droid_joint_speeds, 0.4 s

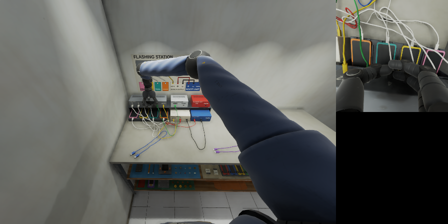R joints 98 3 -118 54 -71 22 58, 973 20 132, 0 1 -100, 9 100 1, 0, tips 0 -11 158, 15 1 156, -15 13 163. Torso joints 756. Base. Camera 140 -16 761, 76 -11 -65, -15 -99 0

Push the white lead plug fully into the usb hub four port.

[0.00, 0.02, 0.02, 0.05, 0.00, -0.02, 0.03, 1.00, 0.000, -0.012, 0.008, 0.000, 0.000, 0.000, 0.000, 0.019, 0.013, 0.000, 0.000, 0.000, 0.000]
